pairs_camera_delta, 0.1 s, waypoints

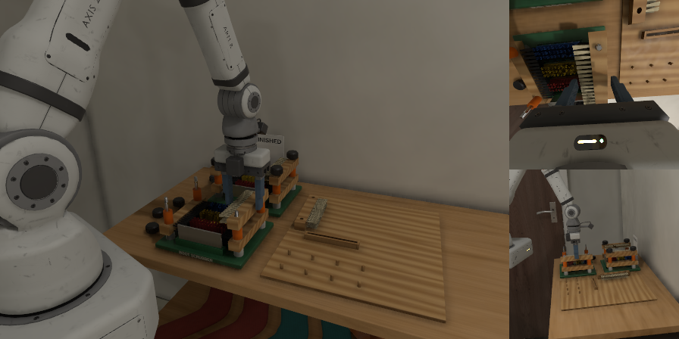R -23 69 832, 3 93 37, 91 13 -39, 62. Camera 491, -2 -93 -38

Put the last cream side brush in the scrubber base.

position x=+5 y=-26 z=-7 rotation rx=-0.3 ry=-0.3 rz=+0.6 grip=+3
